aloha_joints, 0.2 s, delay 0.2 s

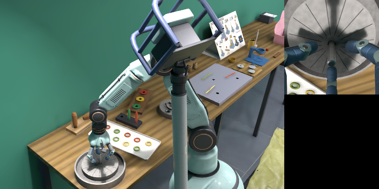R joints -42 17 117 -9 40 17, 300 286 93, 1 1 -100, 85 53 1, 49, tips 0 -33 146, 28 16 146, -28 16 146. Torso joints 261. Base. Camera -550 981 1140, 55 -63 -54, -73 -68 4
[-0.741, 0.291, 2.038, -0.157, 0.700, 0.293, 0.34, 0.000, -0.033, 0.146, 0.028, 0.016, 0.146, -0.028, 0.016, 0.146, 0.261, 0.000, 0.000, 0.000]

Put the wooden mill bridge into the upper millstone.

[-0.607, 0.247, 1.920, -0.113, 0.845, 0.263, 0.34, 0.000, -0.033, 0.146, 0.029, 0.017, 0.146, -0.028, 0.016, 0.146, 0.261, 0.000, 0.000, 0.000]
